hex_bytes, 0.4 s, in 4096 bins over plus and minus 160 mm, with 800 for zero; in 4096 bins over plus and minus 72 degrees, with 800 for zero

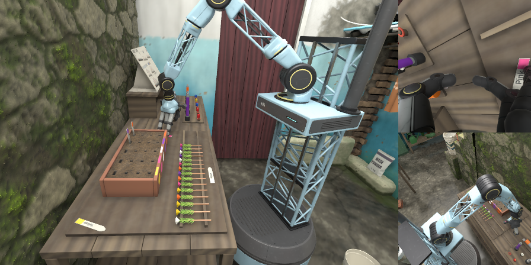R -136 504 1143, 10 96 26, -39 28 -88, 33, tips 0 -29 158, 30 124 157, 0 27 160, -30 122 159. Camera 553, 2 44 90, 100 -4 0

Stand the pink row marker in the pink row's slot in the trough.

A598158008078B2A32C928008008008007FC80280080080080082D7D0
